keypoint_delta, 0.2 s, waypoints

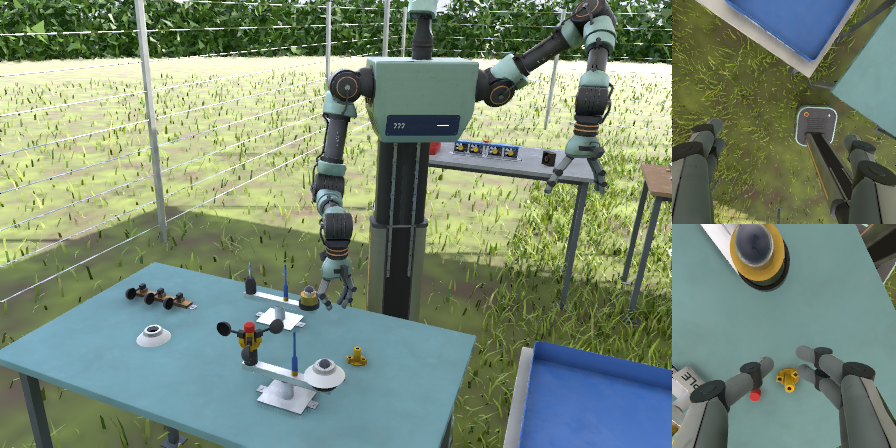R 11 755 1329, -1 100 1, 83 0 55, 24, tips 0 -20 144, 12 21 146, -12 22 146. L 662 434 1419, 0 100 0, -99 0 -10, 126, tips 0 75 145, 12 -74 147, -12 -74 147. Base. Camera 885, 1 36 93, 100 -2 0

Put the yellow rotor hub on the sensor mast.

R531521460494500502508500497t500496502i500502501m500502500 L499500501500499499500499499 B500500500
